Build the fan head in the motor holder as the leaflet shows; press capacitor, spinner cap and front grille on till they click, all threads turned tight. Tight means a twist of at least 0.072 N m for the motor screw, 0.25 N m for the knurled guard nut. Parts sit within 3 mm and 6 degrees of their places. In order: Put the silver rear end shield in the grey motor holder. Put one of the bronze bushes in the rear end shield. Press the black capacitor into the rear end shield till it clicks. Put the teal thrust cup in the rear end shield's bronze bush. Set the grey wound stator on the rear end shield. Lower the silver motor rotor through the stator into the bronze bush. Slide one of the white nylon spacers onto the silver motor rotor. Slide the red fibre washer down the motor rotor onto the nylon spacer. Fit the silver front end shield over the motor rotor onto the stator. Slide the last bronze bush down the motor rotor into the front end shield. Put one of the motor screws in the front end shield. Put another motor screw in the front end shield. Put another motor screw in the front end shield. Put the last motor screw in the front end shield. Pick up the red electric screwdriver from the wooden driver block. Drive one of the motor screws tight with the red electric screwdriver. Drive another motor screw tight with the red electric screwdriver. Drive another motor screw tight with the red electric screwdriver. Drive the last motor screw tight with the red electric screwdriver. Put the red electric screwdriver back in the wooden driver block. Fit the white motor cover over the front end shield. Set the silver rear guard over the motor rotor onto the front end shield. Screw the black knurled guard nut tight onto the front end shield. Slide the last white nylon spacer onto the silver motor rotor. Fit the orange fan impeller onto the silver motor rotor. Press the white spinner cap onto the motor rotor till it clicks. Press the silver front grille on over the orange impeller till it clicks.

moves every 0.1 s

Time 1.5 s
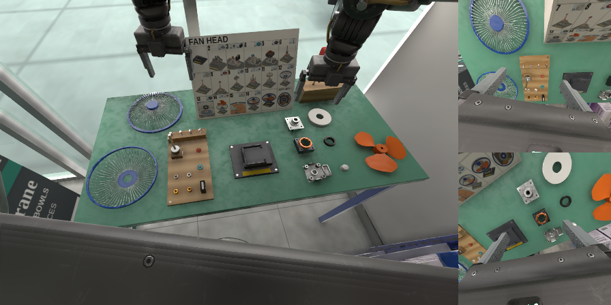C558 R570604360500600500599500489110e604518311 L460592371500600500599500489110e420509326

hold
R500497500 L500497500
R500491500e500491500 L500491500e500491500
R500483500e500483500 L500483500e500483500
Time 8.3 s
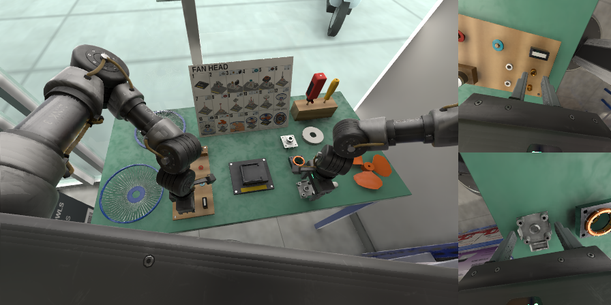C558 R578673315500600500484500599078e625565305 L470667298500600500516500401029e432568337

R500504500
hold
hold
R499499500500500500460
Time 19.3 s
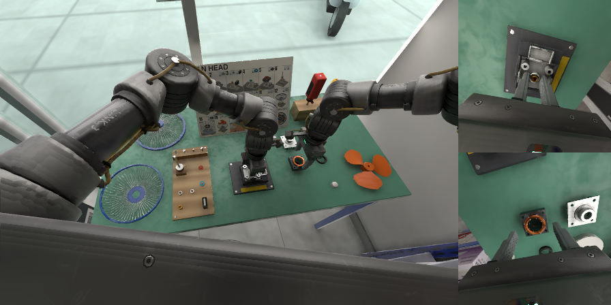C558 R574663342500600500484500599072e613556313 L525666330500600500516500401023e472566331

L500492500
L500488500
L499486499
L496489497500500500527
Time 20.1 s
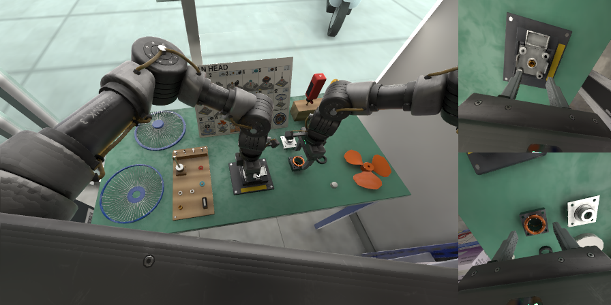C558 R574663342500600500484500599072e613557313 L518661325500600500516500401050e465562334

L458500471
L454500468
L453500467e470502505
L454500468
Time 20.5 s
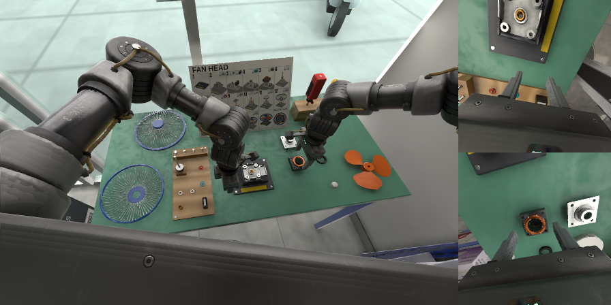C558 R574663342500600500484500599072e613556313 L500661313501600500516500401050e452563337

L457501470
L463501475
L470501480
L480502486
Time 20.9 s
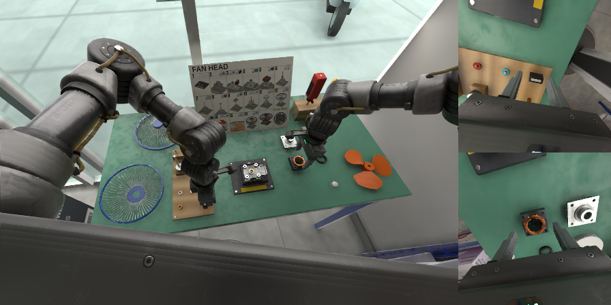C558 R574662342500600500484500599072e614556313 L485661302501600500516500401050e443565337

L489503492
L496503497
L499504499
L500504499
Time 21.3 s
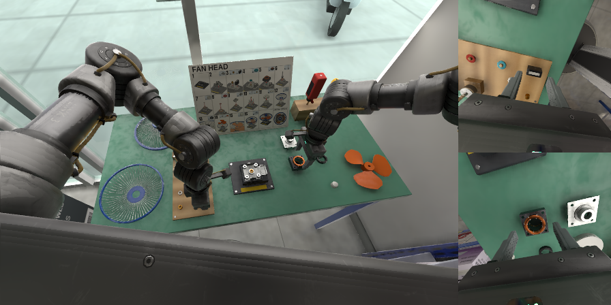C558 R574662342500600500484500599072e613556313 L482662300501600500516500401050e441567337

hold
L500500500
hold
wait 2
L499503500
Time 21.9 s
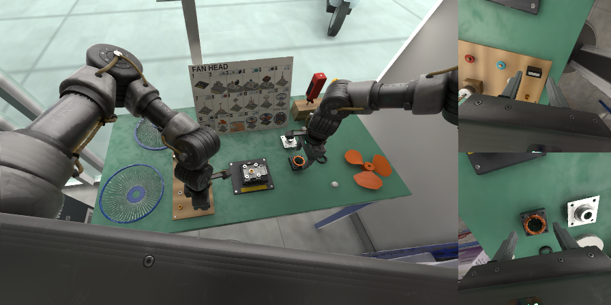C558 R574662342500600500484500599072e613556313 L482663300500600500516500401050e441567337

L499506500
L499511501
L499514501
L499516500
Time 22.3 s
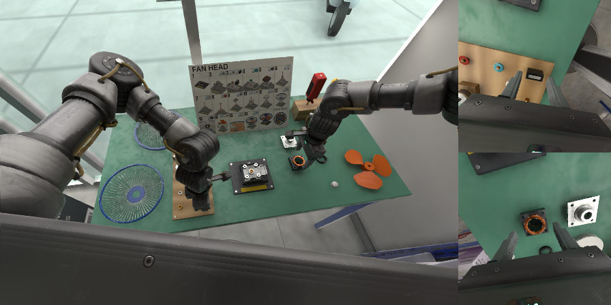C558 R574662342500600500484500599072e613556313 L481668300500600500516500401050e440571336

L500515500
L500511500
L500506500e502502499
hold
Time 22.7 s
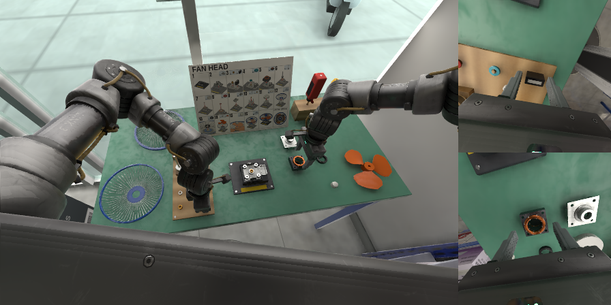C558 R574662342500600500484500599072e613556313 L481672300500600500516500401050e439575336

hold
R500500500
L500500500500501500460
L500500500500501500460
L500500500500500500460
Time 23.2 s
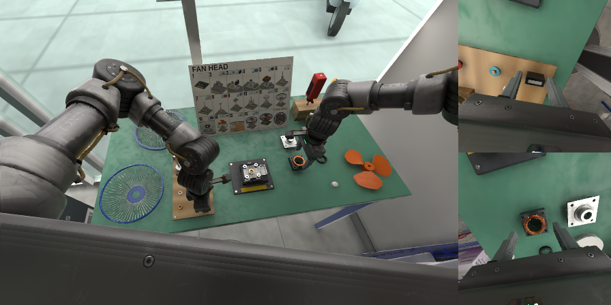C558 R574662342500600500484500599072e613556313 L481672300500600500515500401044e440574336

L500500499500500500460
L500500499500500500490
L500500500500500500490
L500500500500500500490
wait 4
L500495500
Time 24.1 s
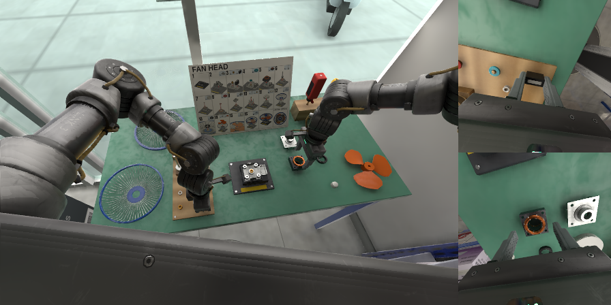C558 R574662342500600500484500599072e613556313 L481672300500600500515500401035e440574336

L500490500
L500486500
L502484501
L508483505
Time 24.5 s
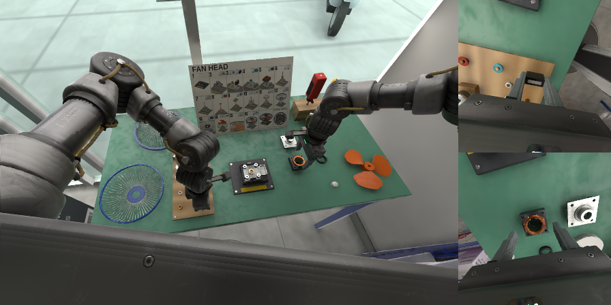C558 R574662342500600500484500599072e613556313 L482666301500600500515500401035e440570337

L516485509
L525486514
L533486519
L541488524
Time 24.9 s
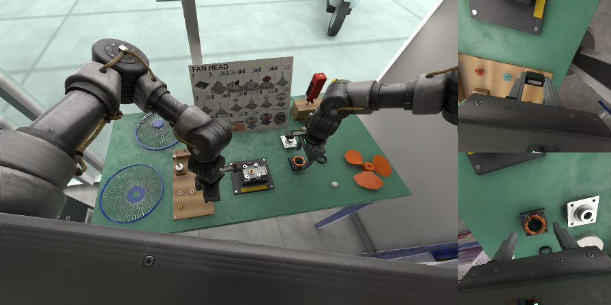C558 R574662342500600500484500599072e613556313 L491660306500600500515500401035e447564337

L547491526
L549494527e536490495
L549497527
L549499528
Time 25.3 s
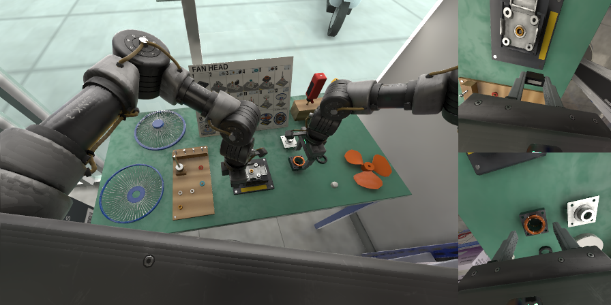C558 R574662342500600500484500599072e613556313 L511658317500600499515499401035e461560336

L549500527
L545499526
L539500522
L531500518
